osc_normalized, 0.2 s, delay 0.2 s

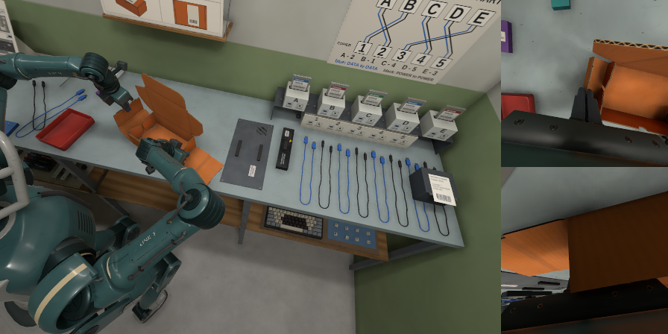R 506 -41 22, 60 3 -80, -5 100 1, 3. L 479 215 118, 17 12 -98, 5 -99 -11, 2. Base. Camera 210 -493 779, 45 25 -86, 59 -81 8

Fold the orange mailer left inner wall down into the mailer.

[0.000, 0.000, 0.000, 0.000, 0.000, 0.000, 1.00, -0.001, 0.000, -0.002, 0.002, -0.010, 0.001, 0.64, 0.000, 0.000, 0.000]
